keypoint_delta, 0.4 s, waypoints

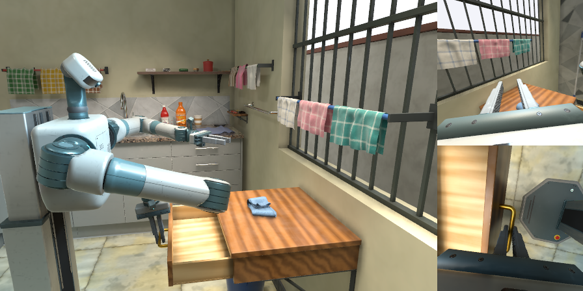R -242 634 1024, 15 99 2, -98 15 -16, 12. L 30 283 1294, 86 4 -50, -50 0 -86, 39. Base. Camera 1372, 0 23 97, 100 1 0

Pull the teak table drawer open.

R484499498492502499503500501 L500500500 B500500500
